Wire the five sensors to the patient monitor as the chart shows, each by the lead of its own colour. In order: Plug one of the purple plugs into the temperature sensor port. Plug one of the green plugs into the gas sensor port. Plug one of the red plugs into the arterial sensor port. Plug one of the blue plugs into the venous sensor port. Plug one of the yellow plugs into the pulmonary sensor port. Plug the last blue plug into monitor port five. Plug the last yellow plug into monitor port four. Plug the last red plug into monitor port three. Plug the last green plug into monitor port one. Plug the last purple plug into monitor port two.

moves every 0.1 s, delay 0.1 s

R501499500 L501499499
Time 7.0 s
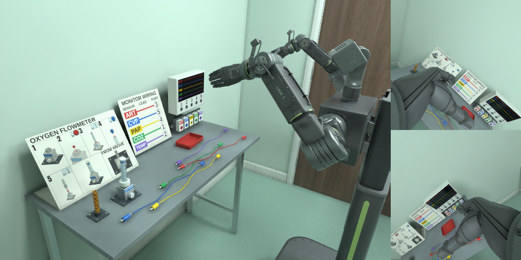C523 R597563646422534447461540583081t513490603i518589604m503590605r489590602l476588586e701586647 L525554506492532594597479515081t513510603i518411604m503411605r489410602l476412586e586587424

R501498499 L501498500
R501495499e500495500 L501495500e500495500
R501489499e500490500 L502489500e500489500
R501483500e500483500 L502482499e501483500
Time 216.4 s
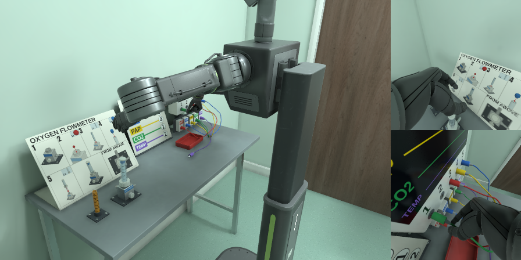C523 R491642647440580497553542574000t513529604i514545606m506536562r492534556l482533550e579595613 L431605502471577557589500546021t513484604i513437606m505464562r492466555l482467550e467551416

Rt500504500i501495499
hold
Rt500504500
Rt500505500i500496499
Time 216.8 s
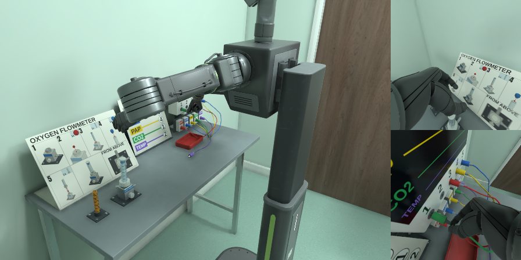C523 R491642647440580497553542574000t512531605i515542605m506536562r492534556l482533550e579595613 L431605502471577557589500546021t513484604i513437606m505464562r492466555l482467550e467551416

R500500499t500506500
Rt500507499
R499499500t501508498
Rt502515494i503486494m500500498r500500498l500500498
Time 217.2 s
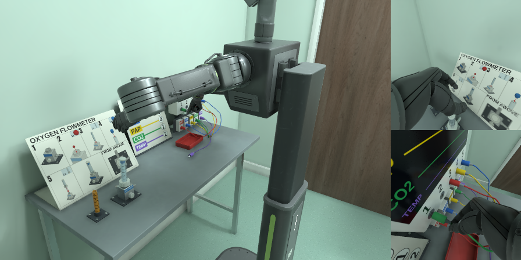C523 R491642647440580497553542574000t512533606i514544606m506536562r492534556l482533550e579595613 L431605502471577557589500546021t513484604i513437606m505464562r492466555l482467550e467551416

R499499501t503522490i504479490m500500497
R499500501t503520491i504481491r500500497l501500498
R498500502t503521491i504479490m500500497l501500498
R496500503t503523490i504477489r500500498
R494499505t504524489i505476488m500500497r500500498l500500498
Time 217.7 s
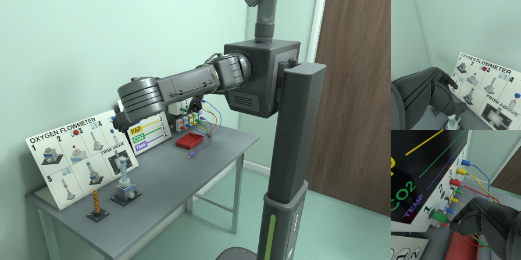C523 R491642647440580497553542574000t512535605i514543605m506536559r492534553l483533548e578595613 L431605502471577557589500546021t513484604i513437606m505464562r492466555l482467550e467551416

R492499506r500500498l500500498
R490499507m500500497r500500498
R488500508t504524489r500500498l500500498
R487500509m500500498r500500498l500501498
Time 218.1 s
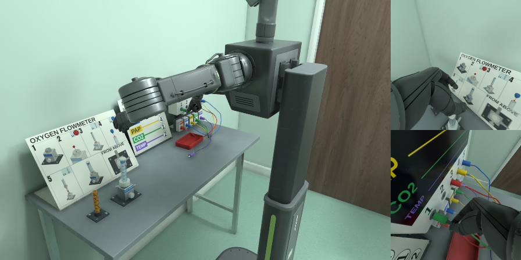C523 R490642648440580497553542573000t511535605i514542605m506536556r492534551l482533545e576595612 L432604501470577557589500546021t513484604i513437606m505464562r492466555l482467550e467551416

R487501508m500501498r500501498
R487499508t506521490
R487498508m500501499r500501499l500501499
R487497508
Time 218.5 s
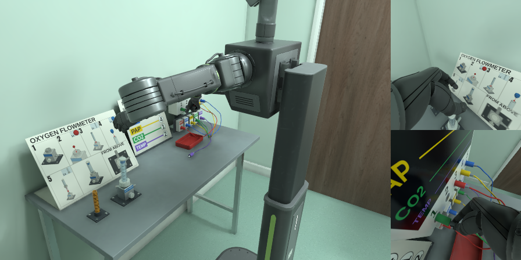C523 R488643650440580497553542573000t505541602i514541605m506537553r492534548l482534544e573594612 L432604502470577557589500546021t513484604i513437606m505464562r492466555l482467550e467551416

R487497508t511517493r500501499
Rl500501500
R488497508
R488497508
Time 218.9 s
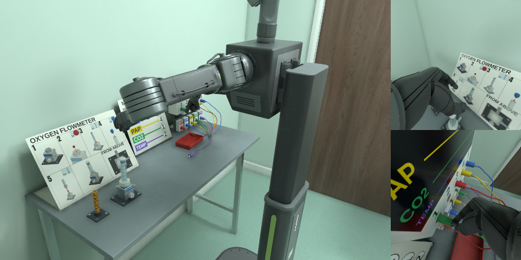C523 R487643650441580497554542573000t503542601i514541605m506538553r492535547l482535543e571594612 L432604501470577557589500546021t513484604i513437606m505464562r492466555l482467550e467551416

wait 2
Rt512513495i504481490
R490497507t511499500i501494497m500498503r499500503l500500502
R492498506t509484503i499510500m500498507r500498507l501497504
R494499505t508479504i499515500m500499508l501498506
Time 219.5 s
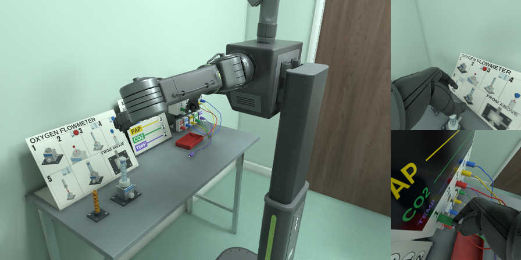C523 R487643650441580497553542573000t502542600i514543605m505538553r492535548l482535543e571594612 L432604501470577557589500546021t513484604i513437606m505464562r492466555l482467550e467551416

R499499503t510481503i499515500m500498504r500500502
R507500498t507488501m500500502r500500502l500500503
R513497494501498500500t502496500i499503500m500500502
R516495493501497501500t500501500i500499500m500501501
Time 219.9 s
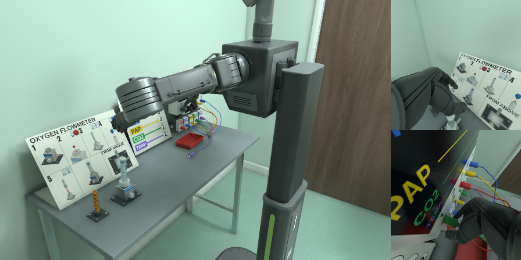C523 R485643652440580497553542574017t514518605i513560605m506536561r492534554l482533550e572594612 L430605502471577557589499546021t513484604i513437606m505464562r492466555l482467550e467551416

R516492494502493501500t499502500m500501501
R515489496502490501500
R515483494504484502500t499501500
R515479491505479503500e534487512
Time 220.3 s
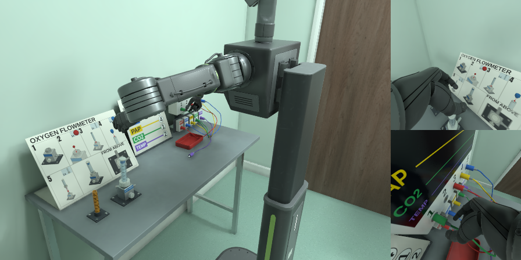C523 R491640649440579494546541579015t513520605i513558605m506537562r492534555l482533550e579594613 L431605502471577557589500546021t513484604i513437606m505464562r492466555l482467550e467551416

R515480485507474504500
R513485479508470504500
R510498472508467505500
R508510466508465505500
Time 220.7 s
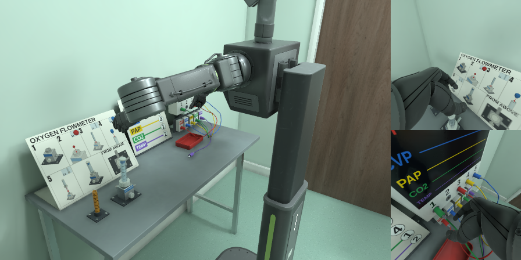C523 R495634644440578483519535592015t513521605i513558605m506537562r492534555l482533550e590590617 L431605502471577557589500546021t513484604i513437606m505464562r492466555l482467550e467551416

R507522462509465505500
R506528460509465505500
R506531458509465505500
R507532458509465505500e511499498
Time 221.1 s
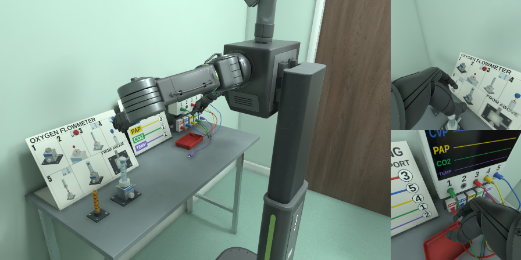C523 R497641631446578467479525595014t513521605i513558605m506537562r492534555l482533550e600589616 L431605502471577557589500546021t513484604i513437606m505464562r492466555l482467550e467551416

R507532458509466505500
R506532458509466505500
R505533458509466505500
R505532458509466505500
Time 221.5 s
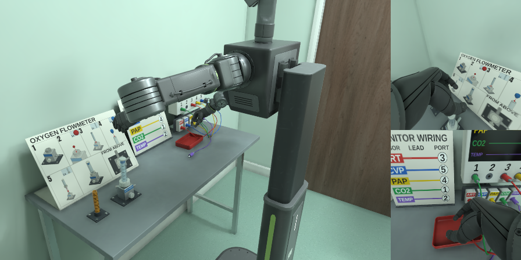C523 R499652617457579456442513581014t513521605i513558605m506537562r492534555l482533550e603589615 L431605502471577557589500546021t513484604i513437606m505464562r492466555l482467550e467551416

R505530460508467505500
R505527464507470504500
R504521472506477503500
R503514481504484502500
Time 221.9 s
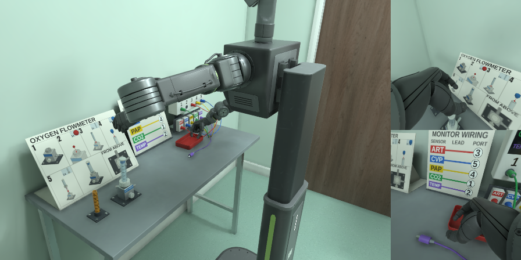C523 R501662603470582450417503555014t513521605i513558605m506537562r492534555l482533550e598589616 L431605502471577557589500546021t513484604i513437606m505464562r492466555l482467550e467551416

R503507489502491501500
hold
hold
hold
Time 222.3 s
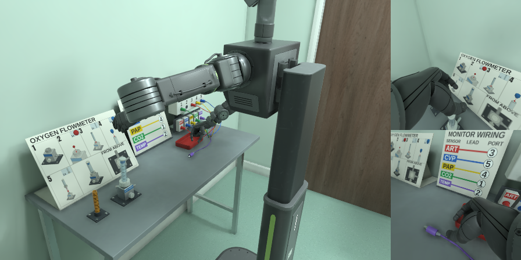C523 R501665600475583450411501546014t513521605i513558605m506537562r492534555l482533550e594587618 L431605502471577557589500546021t513484604i513437606m505464562r492466555l482467550e467551416

hold
R499503496
R498506492501501500500
R496512484501502501500
R494517479501504501500
